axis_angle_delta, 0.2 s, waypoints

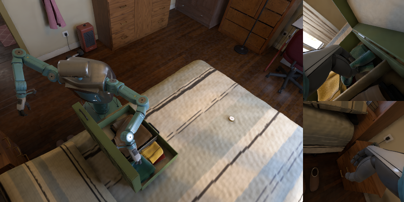R 472 -375 103, -6 0 -100, 100 0 -6, 36, tips 15 21 124, 21 72 125, 4 72 125. L 673 543 68, 3 4 -100, -62 -78 -5, 7, tips 15 -33 124, 21 -54 125, 4 -56 125. Base. Camera 1152 643 1409, -61 -5 -79, -18 98 7

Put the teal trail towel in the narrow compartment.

right position: 0.0 -0.1 -0.1; rotation: 0.14 -0.05 0.99 0.2; gripper: 3.7; thumb: 0.0 -0.1 0.1; index: 0.0 0.1 0.0; middle: 0.0 0.0 0.0
left rotation: 0.46 -0.89 -0.02 0.2; gripper: 2.3; thumb: 0.0 0.7 0.0; index: 0.0 -1.3 0.0; middle: 0.0 -1.2 0.0
base: 0.0 0.0 0.0
